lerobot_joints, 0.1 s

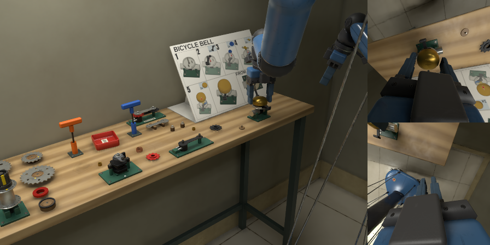R joints 18 -1 115 17 -101 -51, 460 -272 133, 27 21 -94, 62 -79 0, 14. L joints -29 30 63 0 -93 -164, 544 -45 75, 0 0 -100, 24 97 0, 64. Torso joints 801. Base. Camera -516 733 603, 83 -36 -43, -42 -91 -4
{"right_j1.pos": 17.8, "right_j2.pos": -1.3, "right_j3.pos": 114.7, "right_j4.pos": 16.7, "right_j5.pos": -101.1, "right_j6.pos": -51.1, "right_grip.pos": 15, "left_j1.pos": -29.3, "left_j2.pos": 29.9, "left_j3.pos": 63.1, "left_j4.pos": 0.0, "left_j5.pos": -93.0, "left_j6.pos": -164.3, "left_grip.pos": 68, "t1.pos": 800.7, "forward.pos": 0.0, "left.pos": 0.0, "turn_left.pos": 0.0}

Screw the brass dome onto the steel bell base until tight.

{"right_j1.pos": 17.8, "right_j2.pos": -1.3, "right_j3.pos": 114.7, "right_j4.pos": 16.7, "right_j5.pos": -101.1, "right_j6.pos": -51.1, "right_grip.pos": 15, "left_j1.pos": -29.3, "left_j2.pos": 30.0, "left_j3.pos": 63.0, "left_j4.pos": 0.0, "left_j5.pos": -93.0, "left_j6.pos": -138.0, "left_grip.pos": 68, "t1.pos": 800.7, "forward.pos": 0.1, "left.pos": 0.0, "turn_left.pos": 0.0}
